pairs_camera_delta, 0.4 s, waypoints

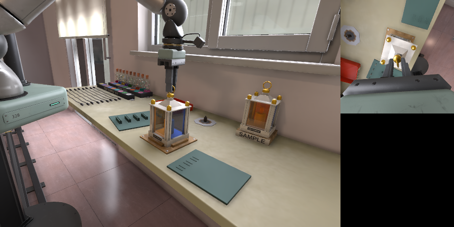R 2 -87 610, -5 94 33, -42 28 -86, 20. Base. Camera 1052, 5 -94 -33

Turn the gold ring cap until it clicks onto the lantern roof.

position x=+0 y=+6 z=+2 grip=-20 | base forward=+0 left=+0 turn_left=+0.0
